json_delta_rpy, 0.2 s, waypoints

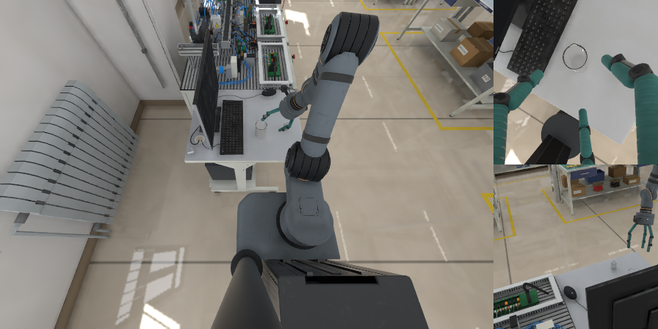R 586 26 206, 31 33 -89, 90 -40 17, 110. Camera 1 169 888, 43 0 -90, 0 -100 0

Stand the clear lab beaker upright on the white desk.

{"done": true}
